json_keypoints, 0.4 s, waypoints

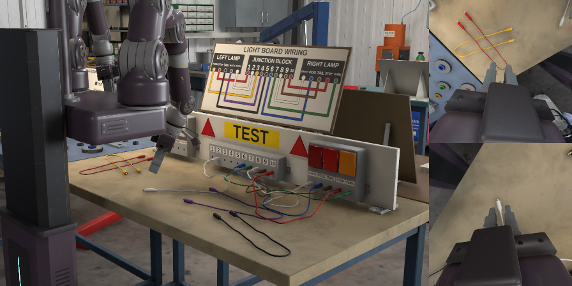R 282 70 79, -30 26 -92, 66 75 0, 21. L 329 375 259, 9 -11 -99, -71 -71 1, 21. Base. Camera -748 -1298 530, 67 71 -21, 73 -69 0
{"right": {"points": [318.4, 38.7, 188.7, 268.4, 54.7, 78.8, 295.5, 85.6, 78.7]}, "left": {"points": [318.1, 387.8, 377.9, 314.7, 360.6, 259.3, 343.8, 389.7, 258.9]}, "base": [0.0, 0.0, 0.000]}

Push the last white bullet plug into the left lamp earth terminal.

{"right": {"points": [315.5, 40.4, 184.6, 265.3, 56.7, 74.9, 292.0, 88.0, 75.1]}, "left": {"points": [317.9, 386.4, 378.5, 314.5, 359.3, 259.8, 343.6, 388.4, 259.5]}, "base": [-0.1, 0.0, 0.001]}
